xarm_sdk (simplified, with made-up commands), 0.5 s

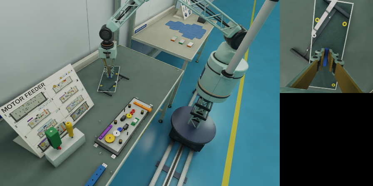R 769 495 846, -10 0 -100, 88 48 -9, 14. Base. Camera 113 1393 1705, 28 -68 -68, -86 -49 13
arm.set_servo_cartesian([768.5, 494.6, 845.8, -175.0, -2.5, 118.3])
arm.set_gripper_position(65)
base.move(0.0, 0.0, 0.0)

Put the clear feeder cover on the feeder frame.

arm.set_servo_cartesian([764.6, 495.7, 865.8, -175.1, -2.5, 118.3])
arm.set_gripper_position(43)
base.move(0.1, 0.0, 0.0)
